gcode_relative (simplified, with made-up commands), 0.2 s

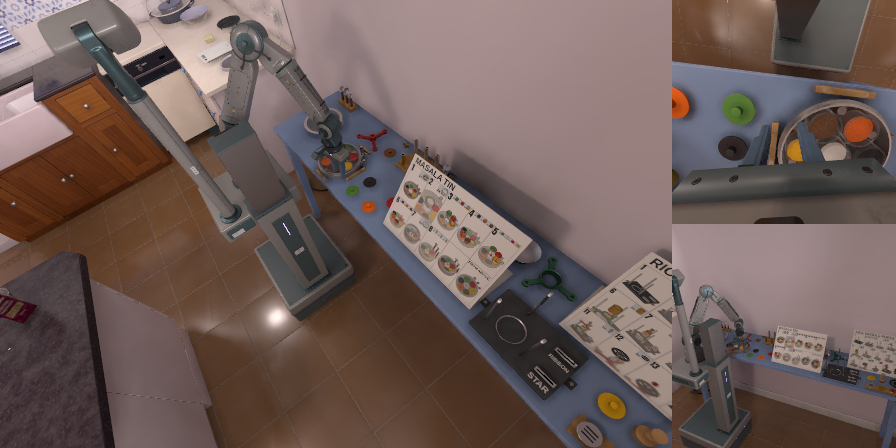R -154 -314 75, 0 0 -100, 98 21 0, 34. Base. Camera -980 49 993, 54 -18 -82, -54 -82 -18

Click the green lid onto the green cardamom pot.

G91 G1 X-27.3 Y-0.8 Z-5.6 A0.1 B-0.1 C-7.8 S34.1
